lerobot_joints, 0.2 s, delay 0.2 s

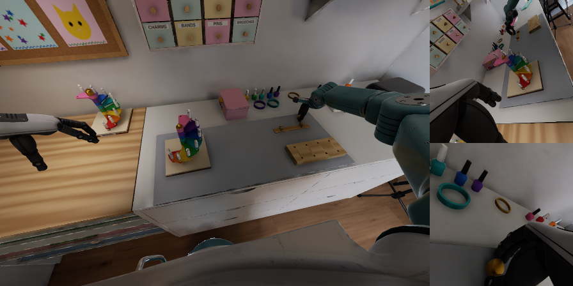R joints 83 50 -107 44 72 -37 52, 603 -573 26, -1 0 -100, 77 -64 0, 32, tips 15 24 124, 24 71 125, 6 71 125. L joints 76 81 -60 118 104 -65 -21, 416 304 231, 0 0 -100, -58 82 0, 96, tips 15 12 123, 21 -106 124, 4 -106 125. Torso joints 338. Base. Head -12 52. Camera 131 -16 537, 60 -13 -79, -21 -98 0
{"right_j1.pos": 82.8, "right_j2.pos": 50.1, "right_j3.pos": -106.8, "right_j4.pos": 44.1, "right_j5.pos": 72.3, "right_j6.pos": -37.5, "right_j7.pos": 52.4, "right_grip.pos": 34, "right_thumb_x.pos": 15.0, "right_thumb_y.pos": 23.6, "right_thumb_z.pos": 124.4, "right_index_x.pos": 23.5, "right_index_y.pos": 71.0, "right_index_z.pos": 125.2, "right_middle_x.pos": 6.2, "right_middle_y.pos": 70.6, "right_middle_z.pos": 125.3, "left_j1.pos": 75.9, "left_j2.pos": 81.2, "left_j3.pos": -60.4, "left_j4.pos": 117.6, "left_j5.pos": 104.2, "left_j6.pos": -65.1, "left_j7.pos": -20.7, "left_grip.pos": 100, "left_thumb_x.pos": 15.2, "left_thumb_y.pos": 12.0, "left_thumb_z.pos": 123.1, "left_index_x.pos": 21.2, "left_index_y.pos": -105.7, "left_index_z.pos": 124.2, "left_middle_x.pos": 4.1, "left_middle_y.pos": -106.2, "left_middle_z.pos": 125.3, "t1.pos": 338.0, "forward.pos": 0.0, "left.pos": 0.0, "turn_left.pos": 0.0, "pan.pos": -12.0, "tilt.pos": 51.9}

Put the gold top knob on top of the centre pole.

{"right_j1.pos": 82.8, "right_j2.pos": 50.1, "right_j3.pos": -106.8, "right_j4.pos": 44.1, "right_j5.pos": 72.3, "right_j6.pos": -37.5, "right_j7.pos": 52.4, "right_grip.pos": 21, "right_thumb_x.pos": 15.1, "right_thumb_y.pos": 29.0, "right_thumb_z.pos": 124.4, "right_index_x.pos": 23.5, "right_index_y.pos": 65.1, "right_index_z.pos": 125.1, "right_middle_x.pos": 6.2, "right_middle_y.pos": 63.1, "right_middle_z.pos": 125.3, "left_j1.pos": 75.9, "left_j2.pos": 81.2, "left_j3.pos": -60.4, "left_j4.pos": 117.6, "left_j5.pos": 104.2, "left_j6.pos": -65.1, "left_j7.pos": -20.7, "left_grip.pos": 100, "left_thumb_x.pos": 15.2, "left_thumb_y.pos": 12.0, "left_thumb_z.pos": 123.1, "left_index_x.pos": 21.2, "left_index_y.pos": -105.7, "left_index_z.pos": 124.2, "left_middle_x.pos": 4.1, "left_middle_y.pos": -106.2, "left_middle_z.pos": 125.3, "t1.pos": 337.9, "forward.pos": 0.1, "left.pos": 0.1, "turn_left.pos": 0.0, "pan.pos": -11.9, "tilt.pos": 51.9}
